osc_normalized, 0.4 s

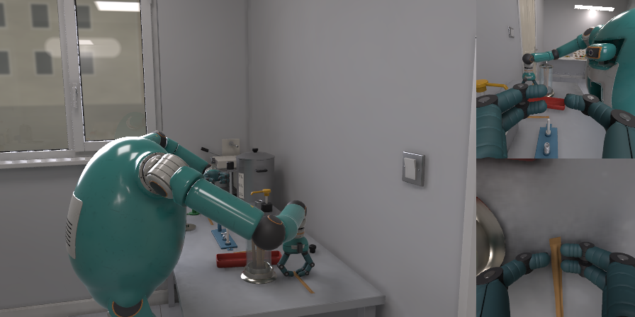R 461 -261 -2, 0 1 -100, 97 -26 0, 12, tips 0 -16 129, 12 14 130, -12 14 130. L 415 251 256, -26 -96 0, -96 26 1, 21, tips 0 20 129, 12 -18 131, -12 -18 131. Base. Camera -356 -1368 614, 47 87 -15, 88 -48 -2

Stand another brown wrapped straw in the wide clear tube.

[0.001, -0.001, 0.013, 0.000, 0.000, 0.000, 0.87, 0.000, 0.033, 0.003, 0.000, -0.032, 0.001, 0.000, -0.025, 0.003, 0.000, 0.000, 0.000, 0.000, 0.000, 0.000, 0.67, 0.000, 0.000, 0.000, 0.000, 0.000, 0.000, 0.000, 0.000, 0.000, 0.000, 0.000, 0.000]
